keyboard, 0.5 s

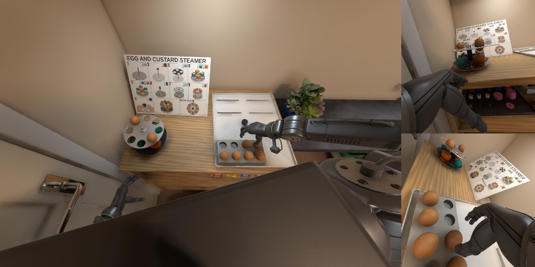R 218 538 281, 0 100 1, -76 -1 65, 52, tips 12 7 105, 20 72 105, 5 72 105, -8 34 55, -18 33 50. L -265 622 85, 48 78 41, 33 27 -90, 81, tips 13 10 103, 18 -89 104, 3 -90 105, -11 -90 102, -24 -88 86. Base. Head -15 60. Camera 631, 0 87 50, 100 0 0

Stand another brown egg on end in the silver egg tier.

R> d3 f5 w1 x1
